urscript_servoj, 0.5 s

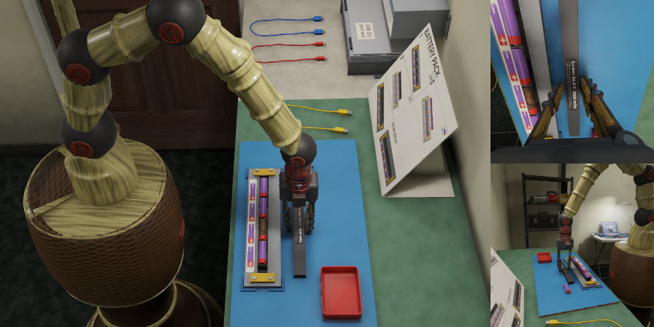R joints 2 13 40 99 0 28 84, 519 -13 34, 0 0 -100, 100 6 0, 38. Torso joints 267. Camera 557 -970 1320, -11 67 -74, 99 10 -6
servoj([0.0300, 0.2238, 0.6992, 1.7277, 0.0078, 0.4871, 1.4692])
rq_move(182)
set_torso([0.267])

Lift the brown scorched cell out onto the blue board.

servoj([0.0285, 0.1985, 0.6872, 1.7397, 0.0069, 0.5122, 1.4715])
rq_move(174)
